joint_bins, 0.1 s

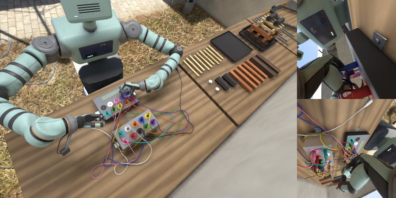R joints 95 71 -59 88 -56 79 -29, 592 -108 1029, 41 91 -10, -68 24 -70, 10, tips 14 23 90, 15 56 91, 6 36 62. L joints 68 65 -54 117 -45 51 24, 438 20 891, 32 -86 -40, 89 41 -19, 0, tips 11 -29 90, 16 -47 92, 5 -38 53. Torso joints 120. Base. Camera 796 -108 1584, -35 33 -88, 47 87 14

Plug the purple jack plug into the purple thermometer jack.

128 128 128 128 128 128 128 35 128 128 128 128 128 128 128 128 128 129 129 129 129 129 128 129 0 128 128 128 128 128 128 128 128 128 128 128 128 128
